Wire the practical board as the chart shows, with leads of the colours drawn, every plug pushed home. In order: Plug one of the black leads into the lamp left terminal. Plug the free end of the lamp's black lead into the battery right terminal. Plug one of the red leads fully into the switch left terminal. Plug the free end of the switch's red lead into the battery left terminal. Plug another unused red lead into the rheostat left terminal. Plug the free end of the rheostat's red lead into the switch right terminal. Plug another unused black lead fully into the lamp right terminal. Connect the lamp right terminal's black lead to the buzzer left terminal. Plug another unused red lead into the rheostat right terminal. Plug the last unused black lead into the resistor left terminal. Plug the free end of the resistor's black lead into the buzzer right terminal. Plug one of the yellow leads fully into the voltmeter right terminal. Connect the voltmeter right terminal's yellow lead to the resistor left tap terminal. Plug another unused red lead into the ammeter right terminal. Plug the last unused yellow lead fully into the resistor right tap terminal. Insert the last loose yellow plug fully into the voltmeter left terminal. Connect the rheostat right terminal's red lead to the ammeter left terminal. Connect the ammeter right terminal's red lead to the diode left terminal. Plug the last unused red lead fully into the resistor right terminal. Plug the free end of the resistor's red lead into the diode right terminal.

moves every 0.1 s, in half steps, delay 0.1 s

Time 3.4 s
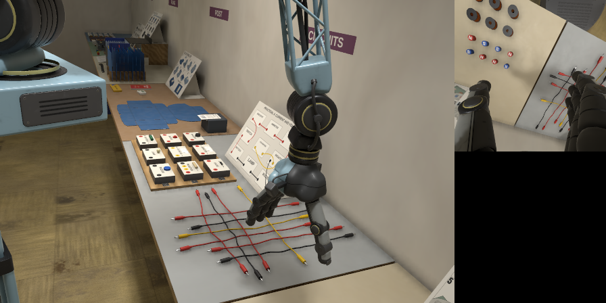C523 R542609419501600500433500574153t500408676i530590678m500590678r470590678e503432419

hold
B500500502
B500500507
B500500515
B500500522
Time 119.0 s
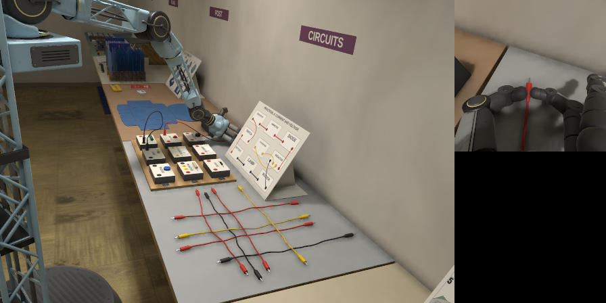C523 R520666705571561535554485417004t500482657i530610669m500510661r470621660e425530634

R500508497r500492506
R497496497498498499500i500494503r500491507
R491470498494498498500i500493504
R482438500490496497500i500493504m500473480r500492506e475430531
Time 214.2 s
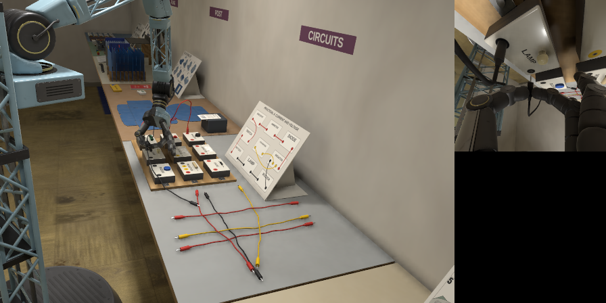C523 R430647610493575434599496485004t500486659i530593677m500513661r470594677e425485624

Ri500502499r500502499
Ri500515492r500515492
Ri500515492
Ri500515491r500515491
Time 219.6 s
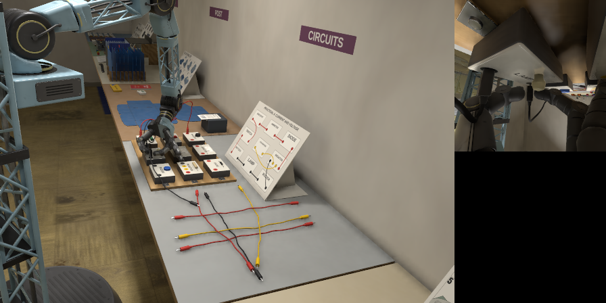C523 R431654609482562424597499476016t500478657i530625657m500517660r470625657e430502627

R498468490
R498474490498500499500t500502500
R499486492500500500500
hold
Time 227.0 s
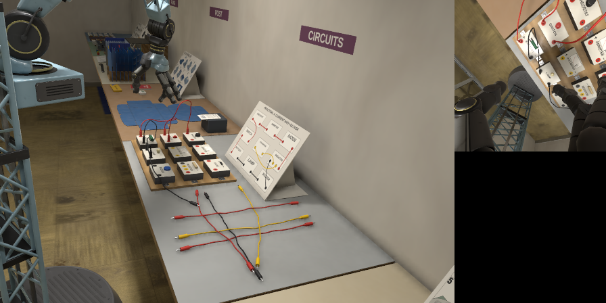C523 R424599636485599504594516470088t500443676i530624657m500554678r470625657e418434572

R545548405520534488500m500489494e518494447
R549556393523538488500t500506500m500489489
R553558388523540485500t500507494m500489485
R555558387520542485500t500510489m500490488
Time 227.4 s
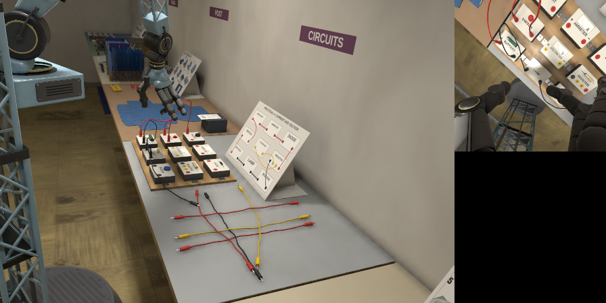C523 R434610615497598522584514448064t500451675i530624657m500538667r470625657e424435561

R553560388516542484500t500511485m500490493
R552560390512542482500t500511487m500490498
R552560390508542481500t500509491m500494499
R550560389504542480500t500506496m500496500
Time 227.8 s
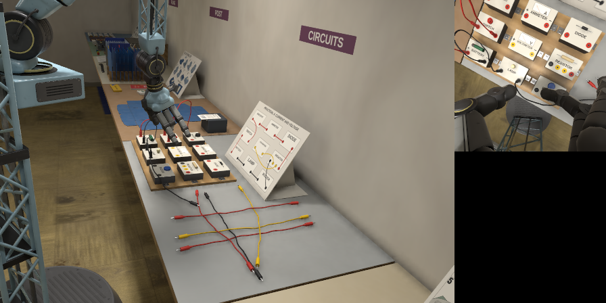C523 R446623592516594530567512427038t500465659i530624657m500527660r470625657e436444553

R552562390499542476500t500504499
R552562393497542472500t500504501e567580519
R551560394494544469500t500504501
R550558396491544467500t500498502i500499501m500496499r500499501
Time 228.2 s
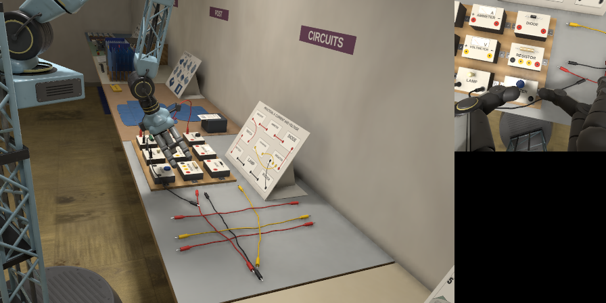C523 R457635570540589521543502410032t500470657i530625657m500525660r470625657e450460552

R546554400491542464500t500503501i500501500m500499500r500499500
R545552408491540464500t500502500
R539552418491534464500r500501499
R536554428491530467500m500501500r500503497
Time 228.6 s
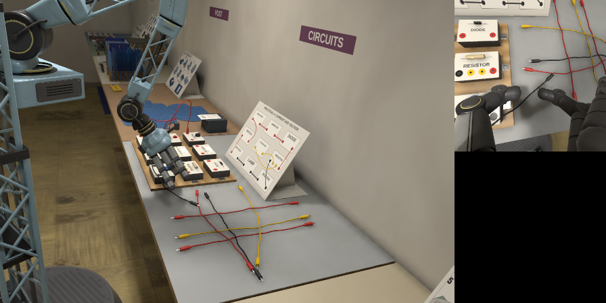C523 R467646549563578503516490402029t500472658i530625656m500524660r470620661e464484553

R527554445494524472500i500499501r500503497
R520554460495518478500r500504496
R512544476497510485500r500503497
R504532493r500503497
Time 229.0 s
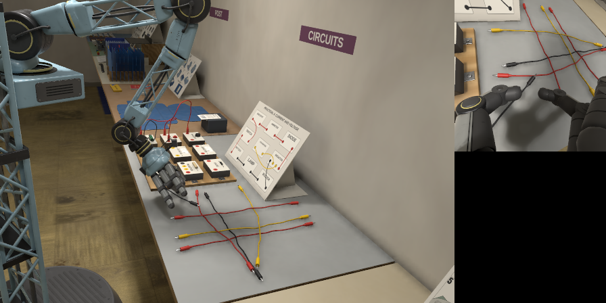C523 R472656540574567491501486401029t500473658i530625657m500524660r470620661e471506552

R501518498500502497500e505522512
Rr500503497e501510511
Rr500503497
Rr500506494
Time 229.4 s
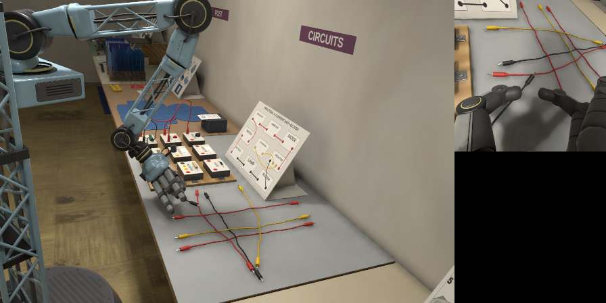C523 R472658540574566491500486401029t500473658i530625657m500524660r470618663e472510554

hold
R504502501t500501500r500505496
R513508500500502500500r500505496
R525516498r500505496
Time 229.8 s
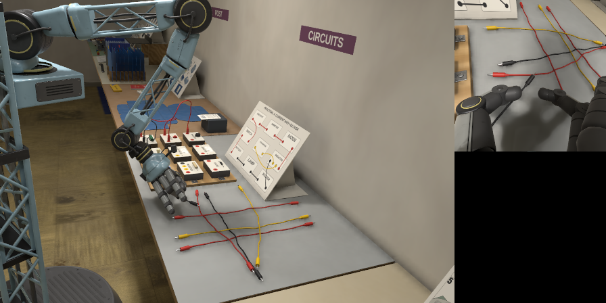C523 R473659540574566490500486401028t500473658i530625657m500524660r470621661e472510554

R539524496500504500500r500504496
R539528496
R528530497499502502500r500503497
R515526497499502502500r500505496
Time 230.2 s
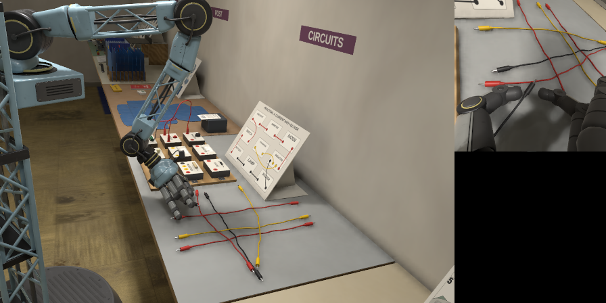C523 R480665539574566489498486401028t500473658i530625657m500524660r470621660e472512553

R508518499
R502510501r500503497
R498506499
R498506499
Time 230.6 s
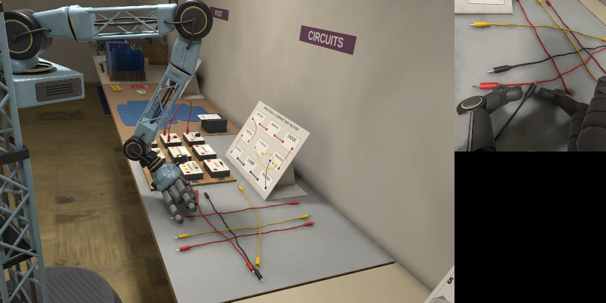C523 R482667539574566488497486401027t500474657i530625657m500524660r470625656e473514552

hold
hold
Rt500502501m500496500
Rt500504501m500495500
Rm500495500
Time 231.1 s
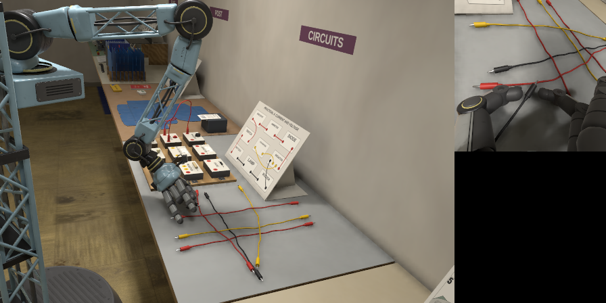C523 R481667539574567489497487401023t500476657i530625657m500522660r470625656e473514552

Rt500503501m500495500
Rt500503501m500495500
Rm500495500
Rt500503501m500495500
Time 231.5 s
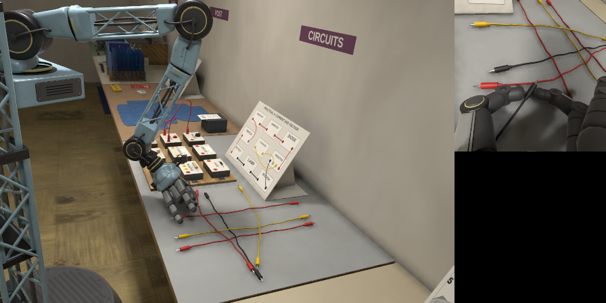C523 R481667539574567489497486401014t500479657i530625657m500516660r470625656e473514552

Rt500503501m500495500
Rt500504500m500495500
Rm500499500
Rt500502499i500499501m500495497r500499501
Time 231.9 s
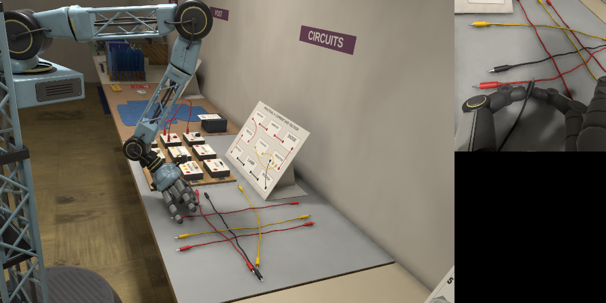C523 R481667539574567488497486401006t500482657i530625657m500512660r470625656e473514552

Rt500507496i500496503m500486491r500493506
Rt500512493i500493506m500478485
Rt500513492i500493506m500476483r500493506
Rt500515492i500492506m500475483r500492506
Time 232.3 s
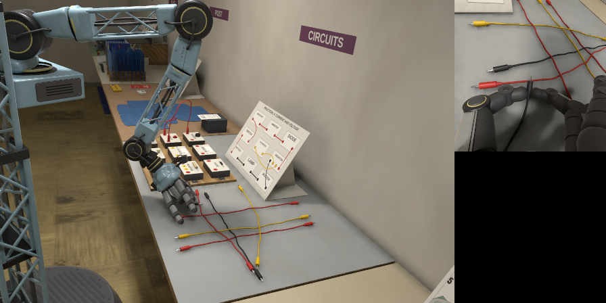C523 R481667539574567488497486401005t500483657i530619662m500511660r470621660e473514552

Ri500492506
Ri500492506r500492506
Ri500492505m500475482r500492506
hold
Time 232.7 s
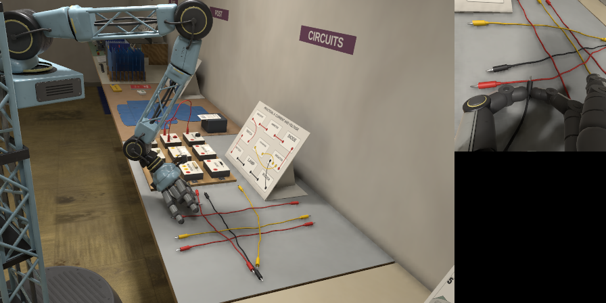C523 R481667538574567487497485401005t500483657i530609669m500511660r470618662e472514553

hold
R502496501i500494503r500492506
R500486503504500501500i500493504m500474482
R496466507505502507500r500492505
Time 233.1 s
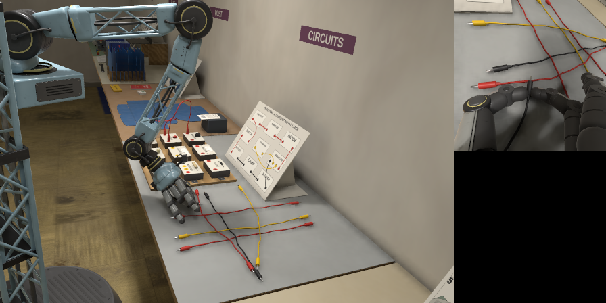C523 R481666539573567488497485401005t500483657i530602673m500511661r470613666e472512553

R491448511506504515500i500495502m500474481r500492505
R489440517508504522500t500513492m500477483r500492505
R486440520508506528500t500512493i500497501m500479485r500492505e464374465
R485442521507508532500t500513492i500497501m500477483r500492505
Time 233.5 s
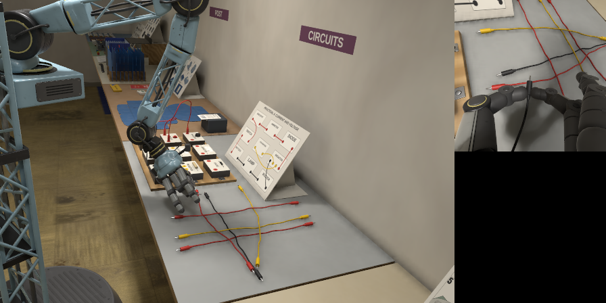C523 R479655542563577489495489401004t500483658i530596676m500510661r470604672e467491549

R481446526509508536500t500515491m500475481r500494503
R479448529511510540500
R476454529510512542500t500517491m500473481
R477462531508512543500t500517490r500498501
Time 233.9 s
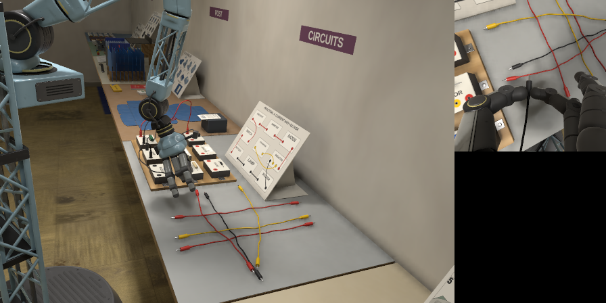C523 R474645547540591491490494401004t500483658i530594676m500510661r470597675e456467547

R478470533510512545500
R475478536511514546500
R472486537511514546500
R472490544511516546500e477496582
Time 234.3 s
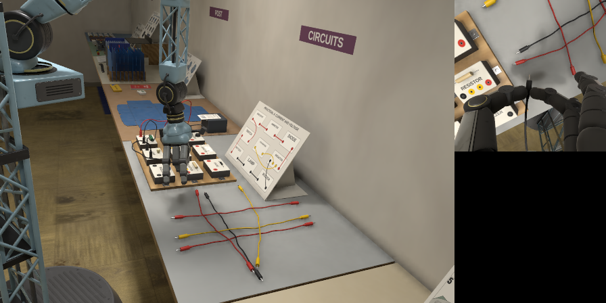C523 R468640554510599496482498402003t500483659i530594676m500509661r470596676e447457557

R465494552513518550500e492512566
R457498552515522554500e508528540
R451502556518524554500e525538510
R448504563522526549500e537544484
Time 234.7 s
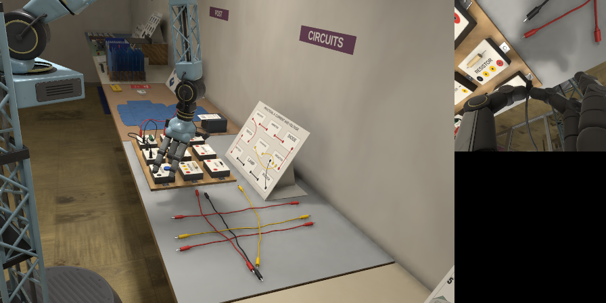C523 R458639566475596508467499406003t500482659i530594676m500509660r470596676e448461566

R441508568526528544500e544548459
R437512570528528541500e550554443
R440516567528528536500
R445520561527528527500
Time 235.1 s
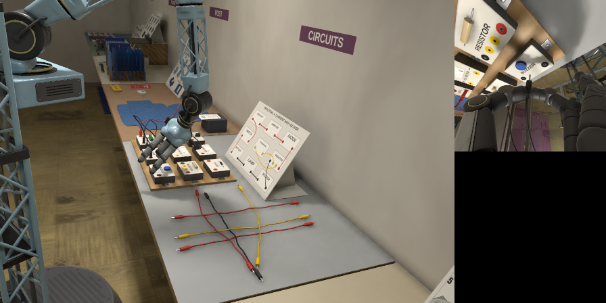C523 R446641581453582531449503414003t500482659i530594676m500509660r470596676e457471558

R455524548522522521500t500518487m500475482r500499500
R468524533517516514500
R482520519511510509500
R491516508
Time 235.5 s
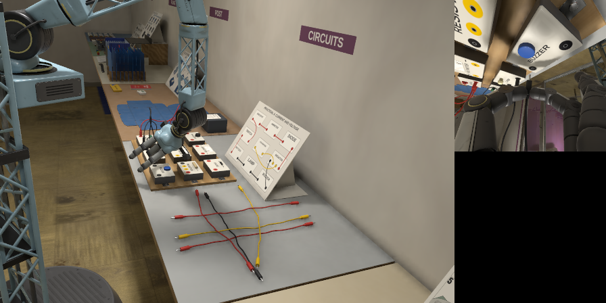C523 R438646589449572546438507421004t500482659i530594676m500509660r470595676e463481548

Rt500517489m500478485r500499500
Rt500514491i500497501m500483489r500497501
Rt500510493i500496502m500488493r500496502
Ri500498501r500499501
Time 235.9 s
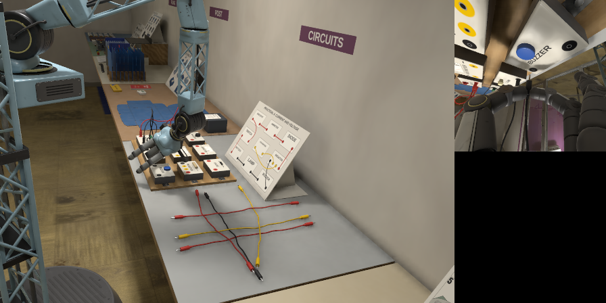C523 R438647589449572547438507422004t500482659i530592677m500509661r470592677e464483548

Ri500501500r500501500
Rr500502499
hold
hold
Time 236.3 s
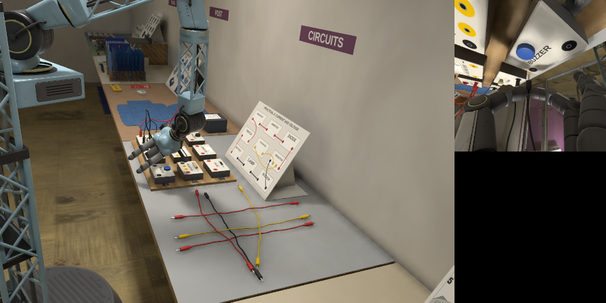C523 R438647589449572547438507422004t500483659i530593677m500510661r470593677e464483548

Ri500501499r500501499
hold
R501502498502500501500
R501504496502500510500
R501506493503500518500
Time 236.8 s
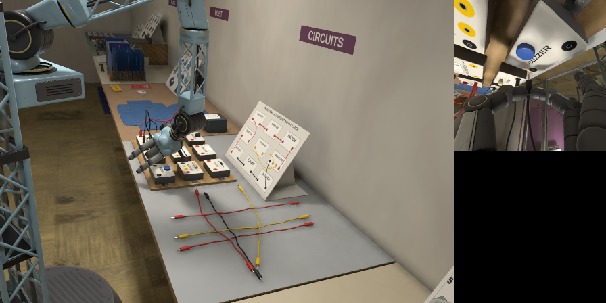C523 R438647589448571548438507422004t500483659i530594676m500510661r470594676e465484548

R501508493502500523500
R501508493502498520500t500511493i500501500m500486491
R501508496t500510493m500487492
R500506500502500504500t500510494m500488493
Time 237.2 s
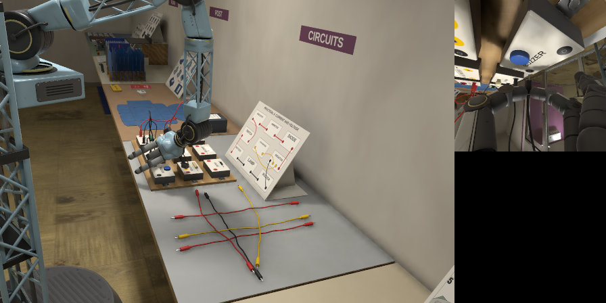C523 R438648588438562548438499422004t500483659i530594676m500510661r470594676e467491549

hold
hold
hold
hold
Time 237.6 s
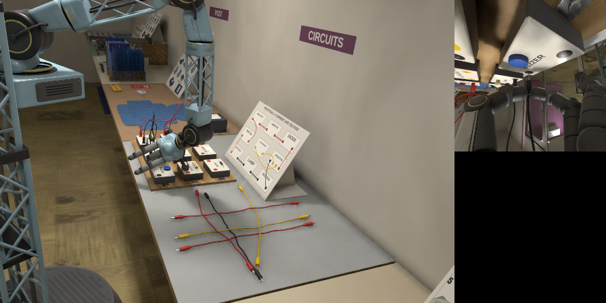C523 R438649588438561549438499422004t500483659i530595676m500510661r470594676e467492549

R500500500
hold
R500502500
R500508500
R500512500
